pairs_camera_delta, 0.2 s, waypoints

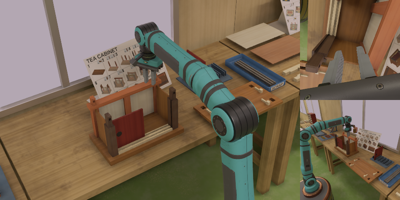R 0 -82 1752, 5 81 59, -85 -28 45, 25. Base. Camera 2042, -5 -80 -59

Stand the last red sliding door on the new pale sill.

position x=+40 y=-39 z=+39 rotation rx=-0.2 ry=-7.8 rz=-6.2 | base forward=+0 left=+0 turn_left=+0.0
